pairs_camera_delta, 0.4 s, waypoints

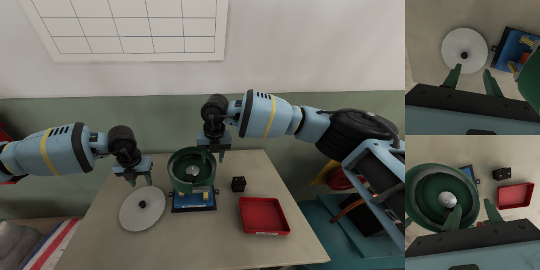R 38 92 510, 1 79 61, 100 -3 2, 52. L -234 182 517, 0 80 60, 100 -4 5, 51. Base. Camera 623, 0 -80 -60

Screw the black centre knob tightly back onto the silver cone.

R: position x=-87 y=+18 z=-42 rotation rx=-0.1 ry=+10.1 rz=+8.0 | L: position x=-30 y=+90 z=+51 rotation rx=-0.2 ry=+0.5 rz=+0.9 | base forward=+0 left=+0 turn_left=+0.0
